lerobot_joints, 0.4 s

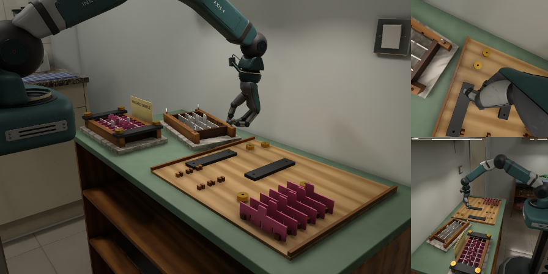R joints 9 55 72 59 16, 608 -62 935, -63 26 -73, 65 -32 -69, 0, tips 47 49 117, 20 44 118, 5 40 110. Torso joints 703. Base. Camera -95 -826 1254, 58 74 -33, 78 -62 -1
{"j1.pos": 8.9, "j2.pos": 55.2, "j3.pos": 71.9, "j4.pos": 59.5, "j5.pos": 15.6, "grip.pos": 0, "thumb_x.pos": 46.8, "thumb_y.pos": 48.9, "thumb_z.pos": 117.3, "index_x.pos": 19.9, "index_y.pos": 43.7, "index_z.pos": 117.8, "middle_x.pos": 5.3, "middle_y.pos": 40.0, "middle_z.pos": 109.5, "t1.pos": 703.2, "forward.pos": 0.0, "left.pos": 0.0, "turn_left.pos": 0.0}

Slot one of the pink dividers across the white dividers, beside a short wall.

{"j1.pos": 16.5, "j2.pos": 57.3, "j3.pos": 67.8, "j4.pos": 60.1, "j5.pos": -22.8, "grip.pos": 0, "thumb_x.pos": 46.8, "thumb_y.pos": 49.2, "thumb_z.pos": 117.2, "index_x.pos": 19.9, "index_y.pos": 43.6, "index_z.pos": 117.7, "middle_x.pos": 4.9, "middle_y.pos": 39.6, "middle_z.pos": 109.9, "t1.pos": 703.2, "forward.pos": 0.0, "left.pos": 0.0, "turn_left.pos": 0.0}
